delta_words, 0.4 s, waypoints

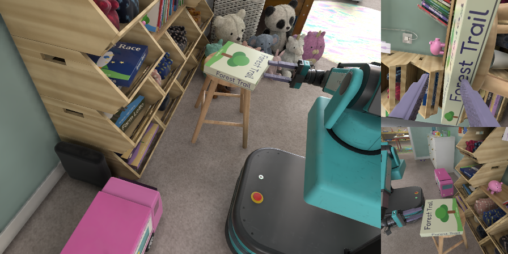R 413 656 1002, -98 0 21, 0 100 0, 58. Camera 1157, 5 73 68, 100 -7 0

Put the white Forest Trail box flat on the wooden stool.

R left 26 away 16 tipaway 0
